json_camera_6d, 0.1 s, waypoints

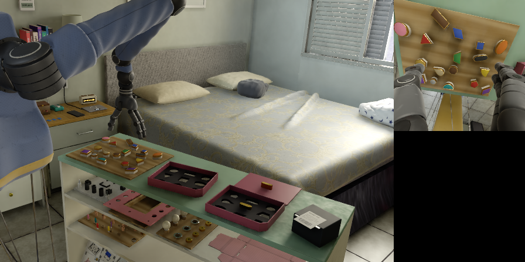R -335 -1 1867, -5 94 34, 90 20 -40, 152, tips 0 -91 177, 15 90 178, -15 90 178. Base. Camera 798, 5 -94 -35
{"arm": {"position": [-0.335, -0.001, 1.867], "rotation": [0.440, -0.286, 0.851, 0.896, 0.196, -0.398], "gripper": 0.152, "thumb": [0.000, -0.091, 0.177], "index": [0.015, 0.090, 0.178], "middle": [-0.015, 0.090, 0.178]}, "base": [0.000, 0.000, 0.000]}

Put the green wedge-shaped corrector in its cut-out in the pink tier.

{"arm": {"position": [-0.337, 0.017, 1.875], "rotation": [0.441, -0.288, 0.850, 0.896, 0.197, -0.398], "gripper": 0.126, "thumb": [0.000, -0.075, 0.176], "index": [0.015, 0.071, 0.178], "middle": [-0.015, 0.071, 0.178]}, "base": [0.000, 0.000, 0.000]}
